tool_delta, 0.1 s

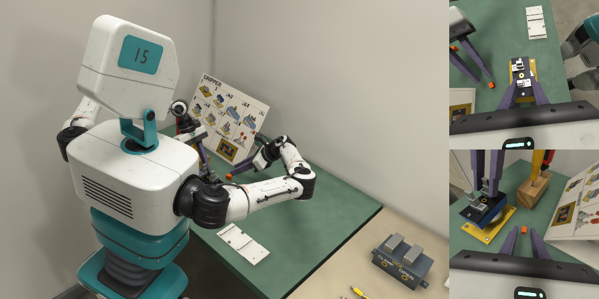R 87 1005 1255, -66 69 29, 41 0 91, 34. L -44 963 1186, 35 87 -35, -70 0 -72, 34. Base. Camera 1068, 2 59 81, 100 -4 0

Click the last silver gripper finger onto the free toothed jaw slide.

R500500500500500500500 L498500504500500500466 B500500500
